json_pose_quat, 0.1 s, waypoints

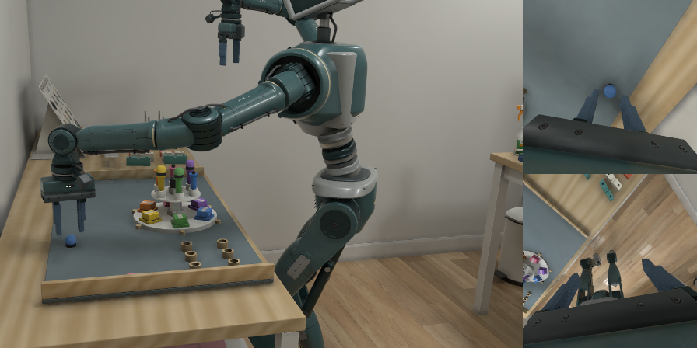R 378 -174 389, 0 0 -100, 0 -100 0, 110. L 462 611 57, 0 0 -100, 68 73 0, 39. Base. Camera -329 1688 557, 29 -92 -27, -95 -31 4
{"right": {"position": [0.378, -0.174, 0.389], "rotation": [0.000, -1.000, 0.000, 0.000], "gripper": 0.110}, "left": {"position": [0.462, 0.611, 0.057], "rotation": [0.000, 0.367, 0.930, 0.001], "gripper": 0.039}, "base": [0.000, 0.000, 0.000]}

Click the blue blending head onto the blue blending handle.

{"left": {"position": [0.462, 0.612, 0.027], "rotation": [-0.002, 0.364, 0.931, -0.001]}}
